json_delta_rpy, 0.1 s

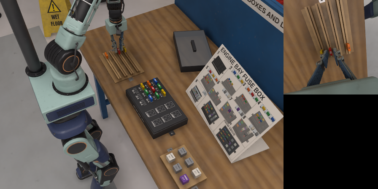R 355 264 62, 0 0 -100, -100 -1 0, 22. Base. Camera -72 -873 1156, 28 56 -78, 89 -45 -1

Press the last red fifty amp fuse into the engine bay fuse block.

{"arm": {"position": {"x": 0.1, "y": 0.0, "z": -2.4}}}
